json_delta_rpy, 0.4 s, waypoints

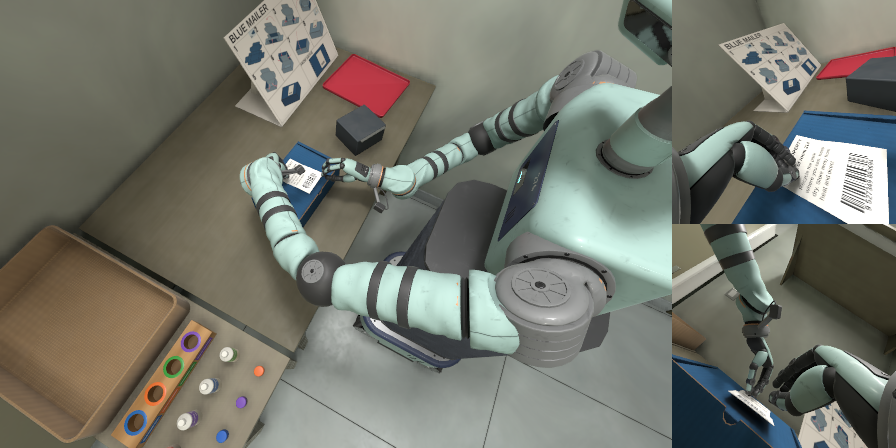R 482 -8 871, 78 27 -57, 58 4 81, 5, tips 13 32 104, 18 48 105, 4 50 105. L 597 24 839, -22 -30 -93, -79 61 -1, 3, tips 13 -32 104, 18 -47 105, 4 -47 105. Base. Camera 272 418 1574, 16 -40 -91, -89 -46 5

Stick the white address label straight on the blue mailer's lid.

{"right": {"position": {"x": 3.9, "y": -0.1, "z": 8.4}, "rotation": {"roll": -8.2, "pitch": 10.2, "yaw": 9.0}, "grip": 0.09, "thumb": {"thumb_x": 0.2, "thumb_y": -2.4, "thumb_z": 0.4}, "index": {"index_x": 0.0, "index_y": 0.8, "index_z": 0.6}, "middle": {"middle_x": -0.1, "middle_y": -0.6, "middle_z": 0.8}}, "left": {"position": {"x": -0.8, "y": 0.0, "z": -9.0}, "rotation": {"roll": 0.1, "pitch": 0.5, "yaw": -0.1}, "grip": 0.16, "thumb": {"thumb_x": 0.4, "thumb_y": 0.3, "thumb_z": 0.3}, "index": {"index_x": 0.0, "index_y": 0.1, "index_z": 0.0}, "middle": {"middle_x": -1.9, "middle_y": -20.0, "middle_z": 7.0}}, "base": {"forward": -0.2, "left": 0.0, "turn_left": 0.0}}
